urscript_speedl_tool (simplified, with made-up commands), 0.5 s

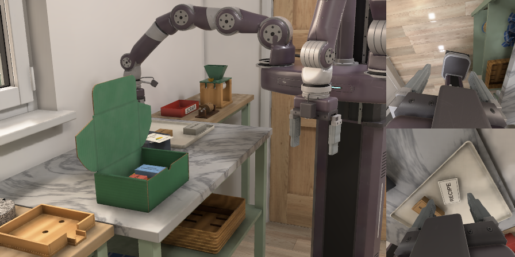R -235 428 1748, 1 100 -1, -59 1 81, 80. L 291 348 1108, 0 100 0, -73 0 68, 94. Base. Camera 503, -1 26 97, 100 2 0

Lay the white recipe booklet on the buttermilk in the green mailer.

right: speedl(in_tool([0.000, -0.002, 0.009, 0.00, 0.00, 0.00]), a=5)
right: rq_move(39)
left: speedl(in_tool([0.000, 0.000, 0.000, 0.00, 0.00, 0.00]), a=5)
left: rq_move(0)
set_base([0.000, 0.000, 0.000])
